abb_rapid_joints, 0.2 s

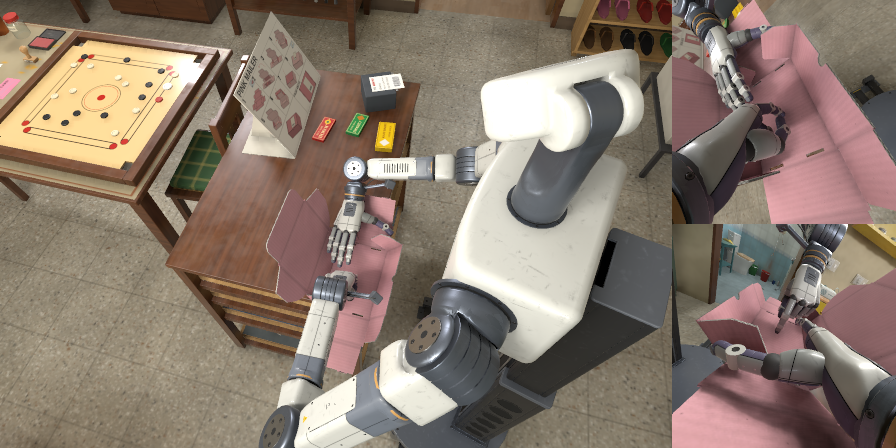R joints 20 24 -32 71 87 -85 -84, 412 -117 834, -27 26 -93, -11 95 30, 96, tips 106 14 81, 26 143 97, 4 153 102, -17 145 97, -39 123 85. L joints 36 37 -82 108 41 -52 4, 356 50 841, -7 15 -99, -35 92 16, 0, tips 33 -78 95, 29 -109 121, 5 -40 64, -10 -37 59, -22 -38 54. Torso joints 849. Base. Camera 83 432 1965, 32 -44 -84, -86 -50 -7
T_ROB_R: MoveAbsJ [20.1,24.2,-31.7,70.6,87.4,-84.6,-84.0], vmax, fine, tool0;
T_ROB_R: g_MoveTo 96.0;
T_ROB_R: Set_thumb [106.1,13.5,81.0];
T_ROB_R: Set_index [26.4,143.1,96.9];
T_ROB_R: Set_middle [4.4,153.1,102.1];
T_ROB_R: Set_ring [-17.4,144.7,97.5];
T_ROB_R: Set_little [-38.7,123.2,84.7];
T_ROB_L: MoveAbsJ [36.4,37.2,-82.0,107.8,40.8,-51.8,3.6], vmax, fine, tool0;
T_ROB_L: g_MoveTo 0.0;
T_ROB_L: Set_thumb [32.7,-77.9,94.5];
T_ROB_L: Set_index [28.6,-109.4,120.7];
T_ROB_L: Set_middle [5.2,-40.1,64.2];
T_ROB_L: Set_ring [-9.7,-37.4,58.5];
T_ROB_L: Set_little [-22.2,-37.8,54.3];
Set_torso [849.5];
Set_base [0.0,0.0,0.0];

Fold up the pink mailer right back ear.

T_ROB_R: MoveAbsJ [18.7,25.2,-32.0,73.0,86.3,-83.9,-82.5], vmax, fine, tool0;
T_ROB_R: Set_thumb [106.2,13.5,80.8];
T_ROB_R: Set_index [26.3,143.2,96.9];
T_ROB_R: Set_middle [4.4,152.5,102.8];
T_ROB_R: Set_ring [-17.3,144.6,97.6];
T_ROB_R: Set_little [-38.5,123.7,84.2];
T_ROB_L: MoveAbsJ [36.6,36.2,-82.6,106.6,40.6,-53.5,3.9], vmax, fine, tool0;
T_ROB_L: Set_thumb [32.6,-77.9,94.5];
T_ROB_L: Set_index [28.6,-108.6,120.9];
T_ROB_L: Set_middle [5.2,-40.7,63.7];
T_ROB_L: Set_ring [-9.7,-37.2,59.1];
T_ROB_L: Set_little [-22.1,-37.9,54.2];
Set_base [0.0,0.1,0.0];
